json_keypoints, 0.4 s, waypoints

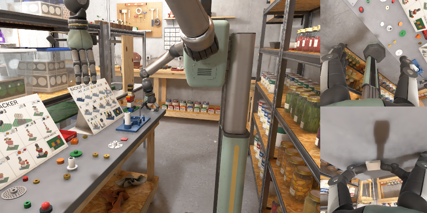R 370 -629 3, -13 -34 -93, 89 -45 4, 30, tips 0 -25 129, 23 103 129, 0 22 131, -23 103 129. L 464 387 398, 0 -1 -100, 54 -84 0, 126, tips 0 76 145, 23 -74 147, 0 -74 147, -23 -74 147. Base. Camera 122 1145 502, 10 -96 -25, -99 -11 1
{"right": {"points": [386.0, -588.0, 114.5, 347.8, -617.8, 2.0, 392.6, -640.2, 3.8], "thumb": [0.0, -25.4, 129.0], "index": [23.0, 102.9, 128.9], "middle": [0.0, 22.4, 130.8], "ring": [-23.0, 102.7, 128.7]}, "left": {"points": [463.9, 387.3, 517.7, 503.3, 325.2, 398.0, 424.1, 448.0, 397.5], "thumb": [0.0, 75.7, 144.9], "index": [23.0, -74.0, 146.6], "middle": [0.0, -74.0, 146.6], "ring": [-23.0, -74.0, 146.5]}, "base": [0.0, 0.0, 0.000]}

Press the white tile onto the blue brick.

{"right": {"points": [386.3, -588.4, 117.2, 356.6, -622.5, 5.0, 383.9, -636.1, 6.1], "thumb": [0.0, -22.6, 127.6], "index": [23.0, 99.4, 132.4], "middle": [0.0, 13.8, 128.0], "ring": [-23.0, 99.1, 132.3]}, "left": {"points": [464.8, 386.7, 517.3, 503.8, 324.7, 397.4, 426.1, 448.4, 397.1]}, "base": [-0.1, -0.3, -0.001]}
